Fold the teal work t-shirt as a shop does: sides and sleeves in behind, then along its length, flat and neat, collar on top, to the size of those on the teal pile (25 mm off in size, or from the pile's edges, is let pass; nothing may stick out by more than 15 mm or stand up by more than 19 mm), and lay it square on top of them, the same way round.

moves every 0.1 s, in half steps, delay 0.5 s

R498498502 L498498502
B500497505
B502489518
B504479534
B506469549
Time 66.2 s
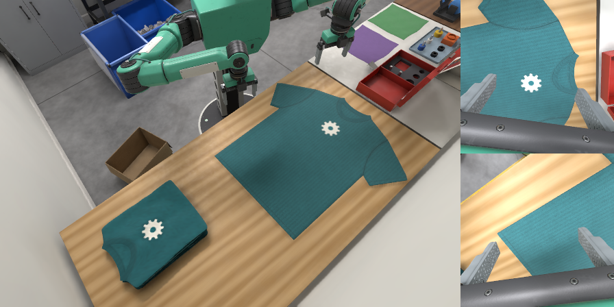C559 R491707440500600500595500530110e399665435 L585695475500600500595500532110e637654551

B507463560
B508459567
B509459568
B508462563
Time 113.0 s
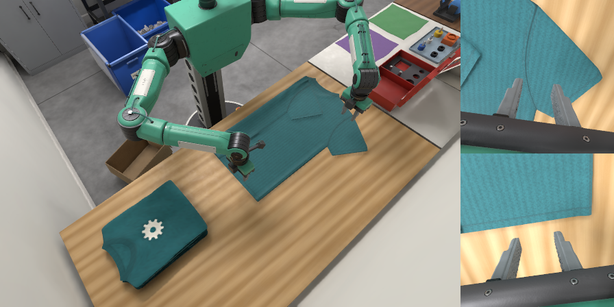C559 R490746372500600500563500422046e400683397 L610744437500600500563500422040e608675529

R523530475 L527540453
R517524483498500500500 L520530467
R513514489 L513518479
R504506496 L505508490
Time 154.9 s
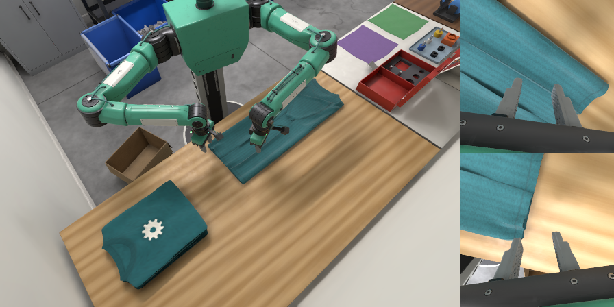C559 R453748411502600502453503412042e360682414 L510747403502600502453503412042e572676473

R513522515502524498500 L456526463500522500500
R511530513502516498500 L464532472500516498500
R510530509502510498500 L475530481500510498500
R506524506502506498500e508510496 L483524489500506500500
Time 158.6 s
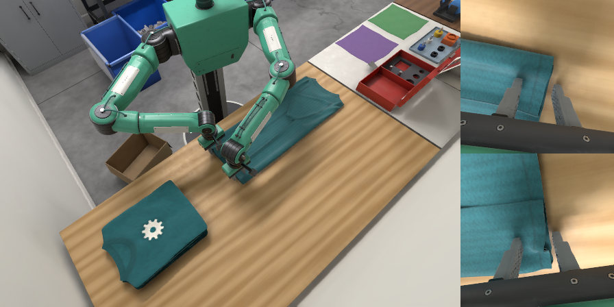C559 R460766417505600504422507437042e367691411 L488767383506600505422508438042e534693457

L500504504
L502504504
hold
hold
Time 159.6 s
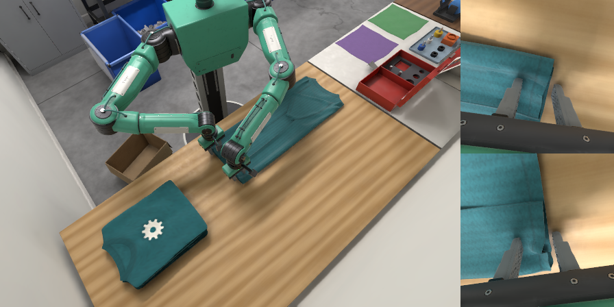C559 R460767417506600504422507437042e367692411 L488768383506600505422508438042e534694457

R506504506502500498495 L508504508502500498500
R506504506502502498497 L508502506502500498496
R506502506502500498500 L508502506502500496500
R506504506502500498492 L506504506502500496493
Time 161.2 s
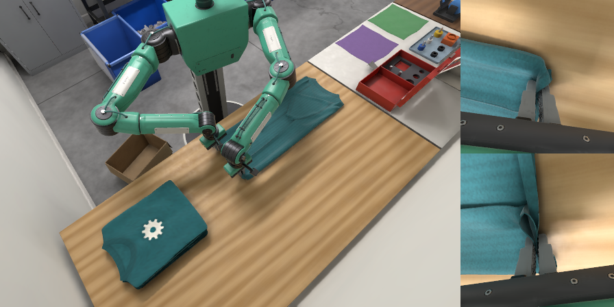C559 R463767419511599509423514438004e367693411 L491768385511599509423514438005e534694457

R502496504498500502500 L504496504
R506490506 L508488508498500502500
R509478511498498504500 L511476511498500504500
R511468513496498504500 L513466513498498504500
R515460515496500506500 L515458515496498504500
R515458517496500506500 L517456517496500506500
R517456517496500506500 L519454517496500506500
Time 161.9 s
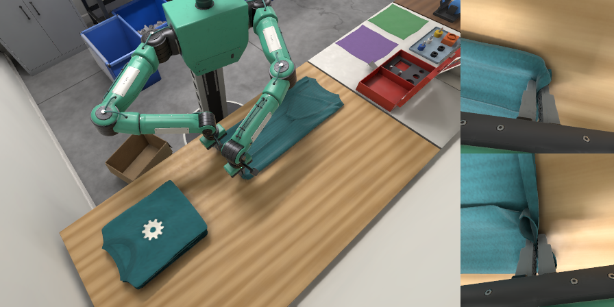C559 R464767420511599509423514438004e367693411 L491768385511599509423514438005e535693457

R521456517496500506500 L521456517498500506500
R521458517496500506500 L521458519498500506500e537474514
R521458519496500506500 L521456519496500504500
R521458521 L521456521496500504500
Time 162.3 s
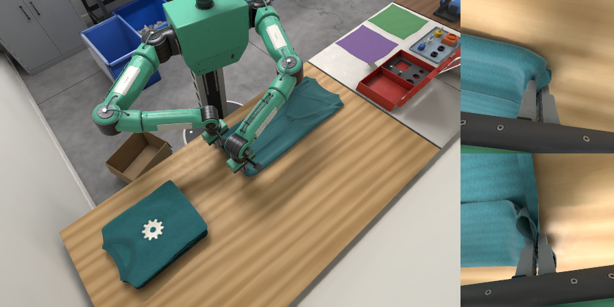C559 R466761422508599507423511437004e371690409 L494762388509599507423511437005e542690459

R523458521498500504500e538468494 L523458521498500504500
R525460521498500504500e538470494 L525460521498500504500
R525460521496500506500 L525460521496500504500
R525460521496500506500 L525460521496500506500
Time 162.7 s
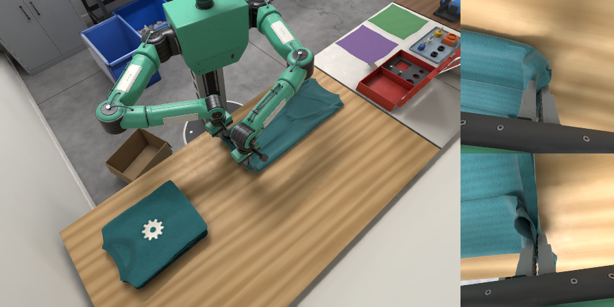C559 R470752425504600503423506437004e377685407 L498752391505600504423506437005e552684462

R525462521496500506500 L527462524498500506500
R527464522496500504500 L529462524498500506500
R527464524496500504500 L529464524496500506500
R529466526496500506500 L529466524496500504500e535482526
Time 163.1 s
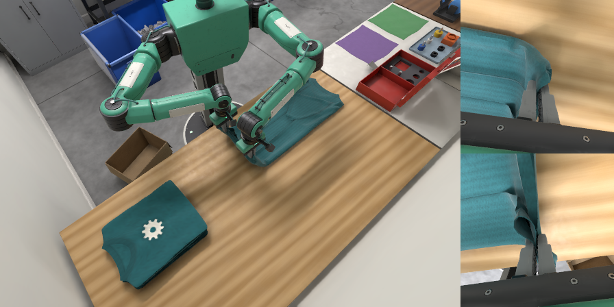C559 R475743429502600502422502437004e385679406 L503744395502600502422503437005e560679466

R529466526496500506500 L527466526496500504500
R527470524496500504500 L525470523496500504500
R521474519496500504500 L523476521498500504500
R517482515498500504500 L517480515498500504500
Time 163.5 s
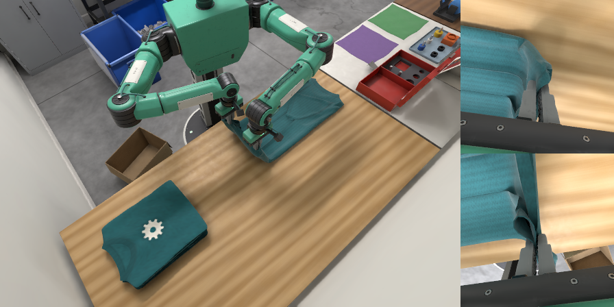C559 R480735433498600499422498437004e394674405 L508736399498600499423498437005e569675471

R511486513 L511486511
L506492506
R500496504498500500500
hold
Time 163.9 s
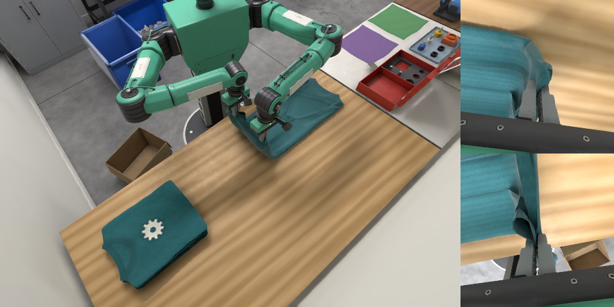C559 R486728438495600496423493437004e404668406 L514729404495600496423494437005e577672477

hold
hold
hold
R498500502
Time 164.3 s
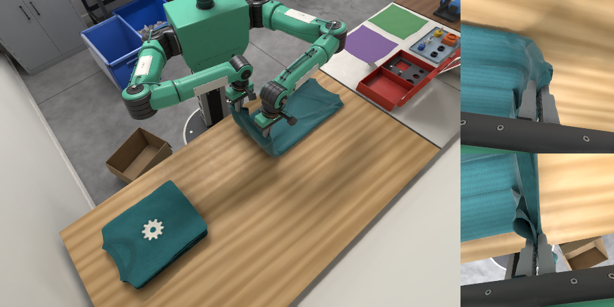C559 R489725440493600495423491437004e408666407 L517726406494600495423492437005e580671480

L498500502
hold
hold
hold
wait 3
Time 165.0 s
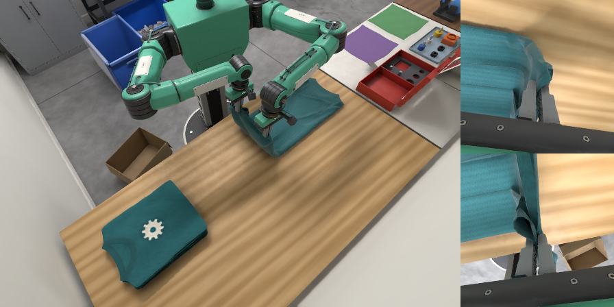C559 R489725440493600494423491437004e408666407 L517726406494600495423492437005e580671480

B499502500
B497511500
B493526500
L506496506498500502500 B489540500
B486550500
B485554500
B485555500
B486550500
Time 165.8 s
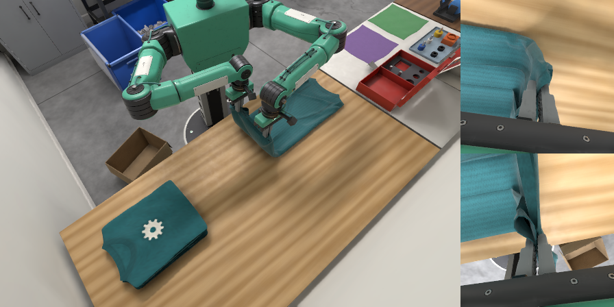C559 R490725441493600495423492437004e410666408 L518726407494600495423492437005e582671481

B488541500
B492528501
B496513501
hold
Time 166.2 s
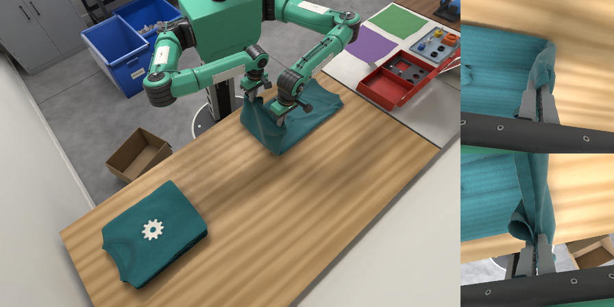C559 R507725455493600494423491437004e426666421 L535726421493600494423491437005e598671495

hold
hold
hold
hold
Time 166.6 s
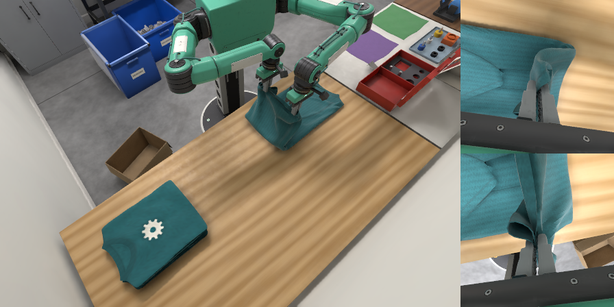C559 R522725468493600494423490437004e440666433 L549726433493600494423491437005e612671506

hold
hold
hold
hold
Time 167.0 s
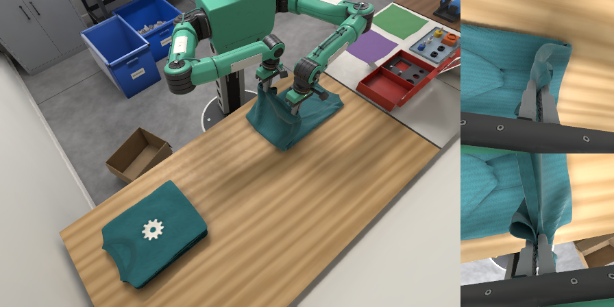C559 R521726467493600495423491437004e440666433 L548726433494600495423492437005e612671507

hold
hold
hold
B500501500
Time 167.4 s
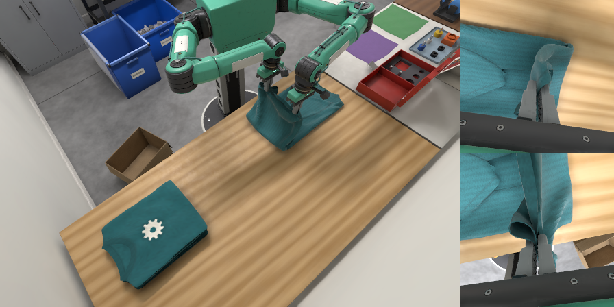C559 R521725468493600494423491437004e441666433 L549726433493600494423491437005e613671507

B498509500
B495523500
B491537499
B489548499
B488553499
B488552499
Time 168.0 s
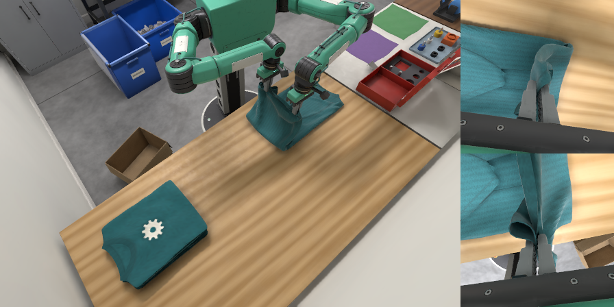C559 R521725467493600494423491437004e441666433 L549726433493600494423491437005e613671507

B490545499
B493533499
B496518500
hold
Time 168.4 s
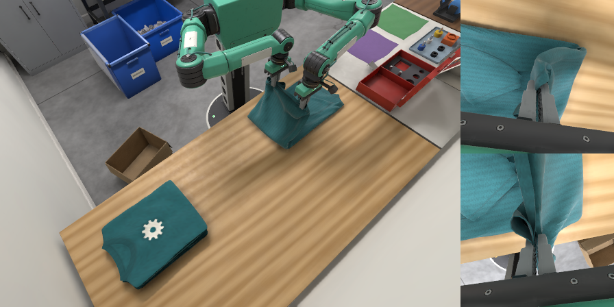C559 R533725476493600494423491437004e453666442 L561726442493600495423491437005e625671516

hold
hold
hold
hold
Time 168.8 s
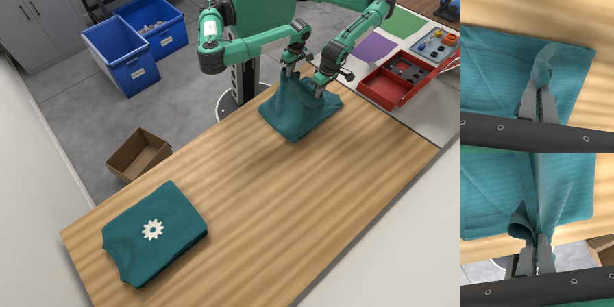C559 R549725489493600494422490438004e467666454 L577726454493600494423491437005e640671527

hold
hold
hold
hold
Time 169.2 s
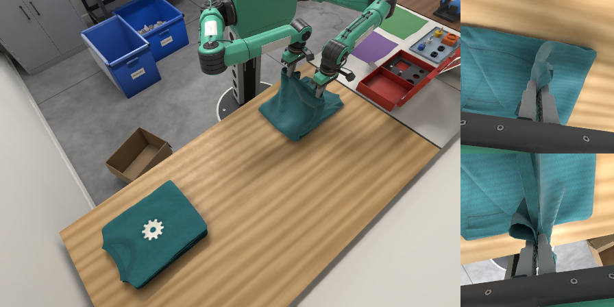C559 R549725488493600495422491438004e468666455 L576726454494600495423492437005e641671528

hold
hold
hold
R502502506 L504502506
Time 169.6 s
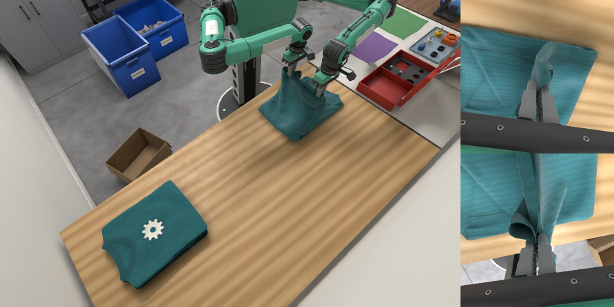C559 R550725489493600494423491437004e469666455 L577726455493600494423491437005e641671528

R508508508498500502500 L508508508498500502500
R513514513498500504500 L513514513498500504500
R517518517498500504500 L517518517498500504500
R521522521496500504500 L521522521496500504500
R523526521496500504500 L523524523496500506500
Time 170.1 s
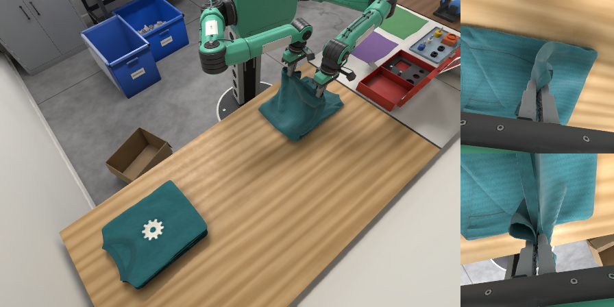C559 R550725489493600494422491438004e469666455 L577726455493600494423491437005e641671528

R523528523496500506500 L525526523496500506500
R523528523496500506500 L525528523496500506500
R523526523496500504500 L523528523496500504500
R523526523496500504500 L523526523496500504500e526514530
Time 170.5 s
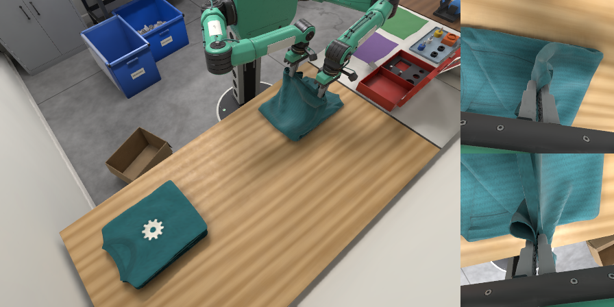C559 R553729492491599493423488438004e474667455 L580730457491599493423489437005e645674531

R523526521496498504500 L523526521496500506500
R523528521496498506500 L523526521496500506500
R525528521496500504500 L525526521496500504500
R525526523496500504500 L525526521496500504500
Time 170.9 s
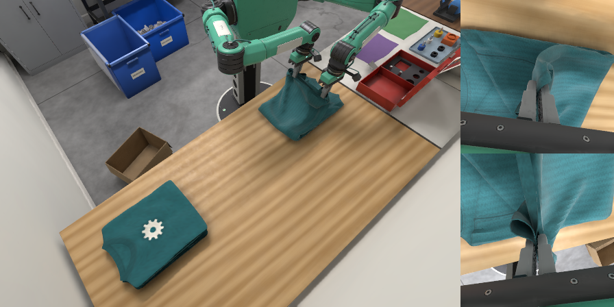C559 R558735496487599490423484438004e484669457 L586736462487599490423484438005e652678538

R523526521496500504500 L523526523498500504500
R523528521 L523526521498500504500
R523526521498500502500 L523526521498500504500
R523526521496500504500 L523528521496500504500
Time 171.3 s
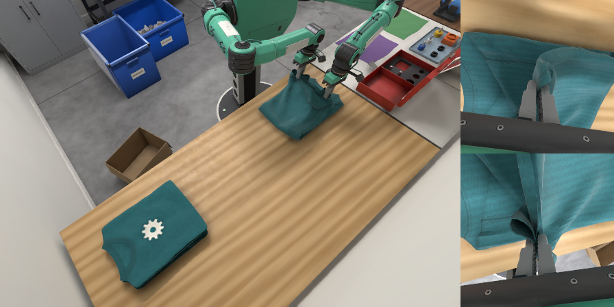C559 R564742501484598487424479438004e494671459 L591742467484598487424479438005e658682545

R523528523496500504500 L523526521
R521528523498500504500 L523526521498500504500
R519524519498500502500 L521524519498500504500
R517520515498500502500 L517522517e511506523
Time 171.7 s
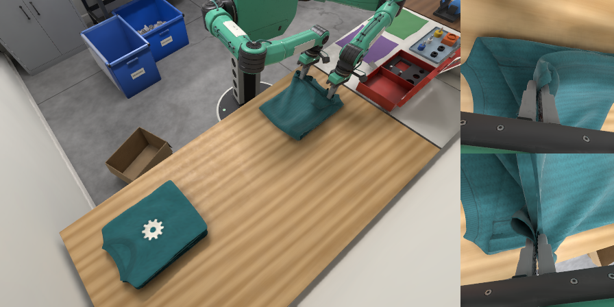C559 R569748505481597485425476439004e504675462 L597748471481597485425476439005e663686552

R513514513498500502500 L511514513498500502500
R507508510 L508508508
R502504506498500500500
L500500502
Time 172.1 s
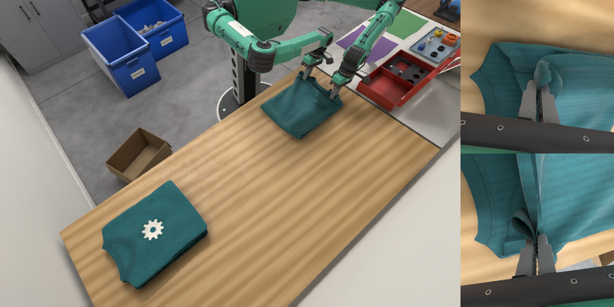C559 R575754510478596483425472439004e513678466 L602755476478596483425472439005e667690559

hold
hold
hold
hold
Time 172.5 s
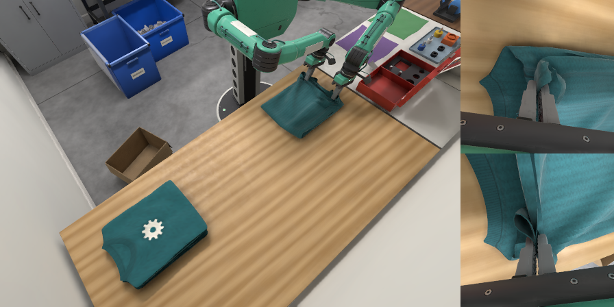C559 R578757512477596482426471440004e518680469 L605758478477596482426471440005e669691564

hold
hold
hold
hold
L498498500498500500500
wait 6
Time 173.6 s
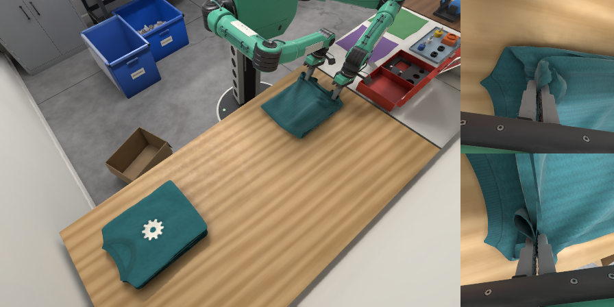C559 R578757512477596481426471440004e518680469 L605758478477596482426471440005e669692564

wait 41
R498500502 L498498504
R500502504 L500500504
R504504506502500498500 L504504506502500498500
R508506506502500496500 L508506506502500496500
R508506506502500496500 L508506506502500496500
R507508510504500496500 L508506508502500496500
R509508511504500496500 L509508511504500496500
R509506511504500494500 L509508511504498494500
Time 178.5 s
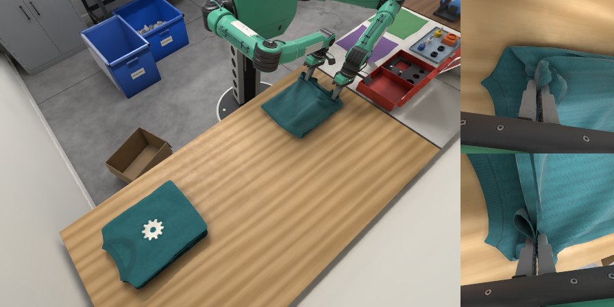C559 R578758513477596482426471440004e518681469 L606758479477596481426471440005e669692564

R507506510507498490500 L508506508507498490500
R506504508509498488500 L506502508509500488500
R504502506509500488500 L504500506509500490500
R504500506506500492500 L504500504506500492500
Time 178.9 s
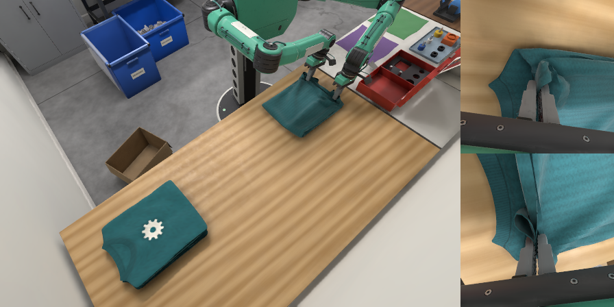C559 R580760514480597484425475439004e519682470 L608760480480597484425474439005e670692565

R502500504504500496500 L502500504
hold
hold
hold
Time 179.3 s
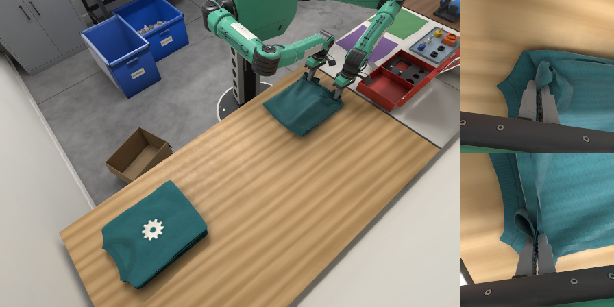C559 R582761516487599489424483438004e517685468 L610762482487598489424483438005e669691563

hold
hold
hold
L496498500
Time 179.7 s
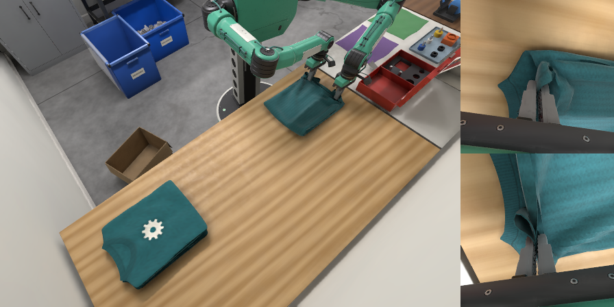C559 R583761516489599492423486437004e516686467 L611762482489599491423486437005e668691562

hold
hold
L498498502
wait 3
R500498504502500496512 L500498502502500494511
R502498506504500492500 L502498504507500490500
R502498506507500490500 L502498506509502488500
R502498506509500488514 L502498504509502488515
R502498506509500490500 L506496504509500490500
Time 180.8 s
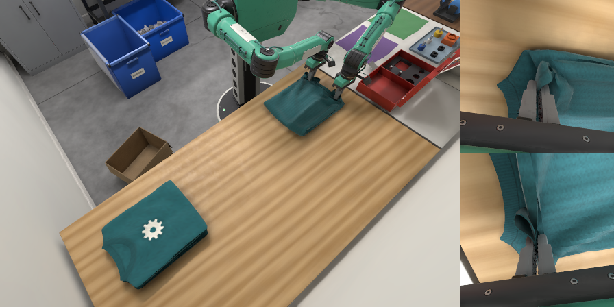C559 R583761516489599492423486437004e516686467 L610762482489599491423486437005e668691562

R504498506507500490500 L504496506506500492500
R504498506507500490500 L504498506506500492500
R504498506506500492500 L504498506507500490500
hold
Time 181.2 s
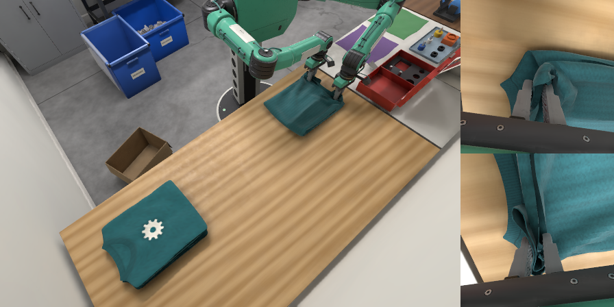C559 R583761517494600495423492437016e514687466 L611762483494600495422492437016e667690559

hold
hold
L498496502
hold
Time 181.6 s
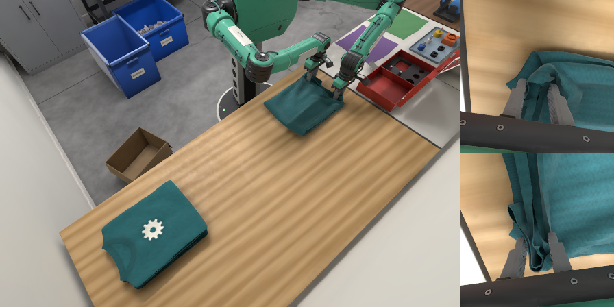C559 R585761518501600500422501437030e510689464 L612762484500600500422501437031e666688557

hold
hold
R498498502
hold
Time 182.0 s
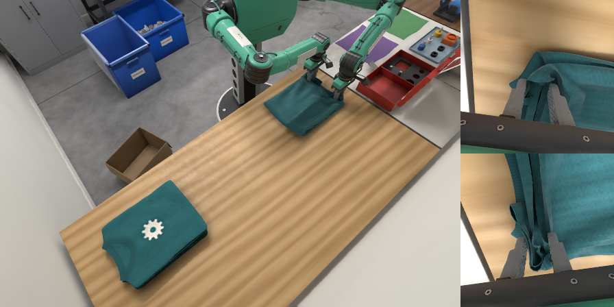C559 R585761518502600502422503437030e510690464 L613762484503600502422504437031e665688555

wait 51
R498496502502500496500 L498496502502500496500
R500494504506500492500 L500494504506500492500
R502492504511500489500 L502492504509500488500
R506490506513500485500 L506492506511498485500
R508492508515500481500 L510492509515498483500e482482471
R509492513515500481500 L511492513515500481500
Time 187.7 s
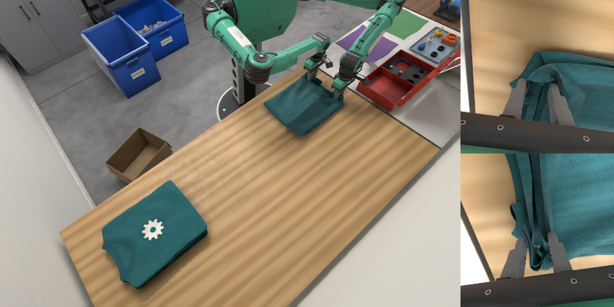C559 R585761518502600502422503437030e510690464 L613762484503600502422504437031e665688556

R515494515511500487500 L513494515511500485500
R519498519507500490500 L519498519506500492500
R525500523504500494500e516506507 L525500523504500494500
R527500524504500494500 L527500524504500494500
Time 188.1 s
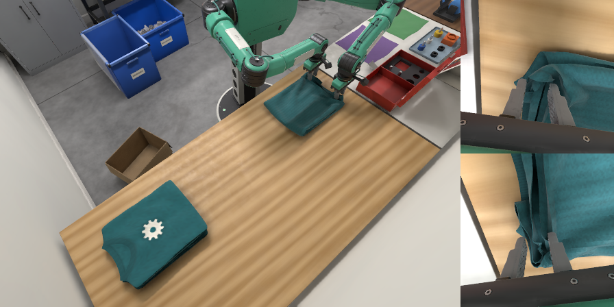C559 R586760519510599508423513438030e505692462 L614761485511599508423513438031e663686552

R521498519 L519498519504500496500
R511498513 L513496513
R506494508500500502500 L508492506498500502500
R502488506498500504500 L504486504496500504500
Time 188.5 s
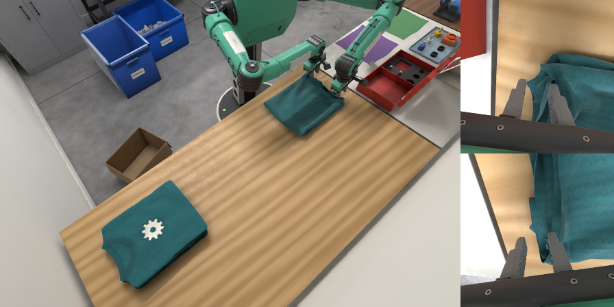C559 R589759522521596517425527439030e502697461 L617760488520596516425526439031e661683549

R502480504494500506500 L500480504496500506500
R500474502494500506500 L500474504494500506500
R500468502494500506500 L500468502494500506500
R498466502494500506500 L498466502496500506500
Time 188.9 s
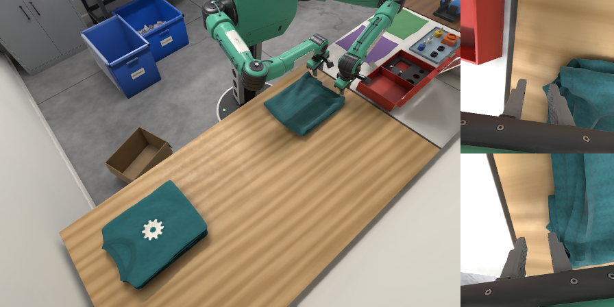C559 R594759526523596518426530440030e506697463 L622760492523595519426530440031e663683552

R498466500496500506500 L498466502496500506500e507484516
R498468500498500506500 L498468502496500506500
R498472500496500504500 L496472500498500504500
R498480502 L496480500498500502500
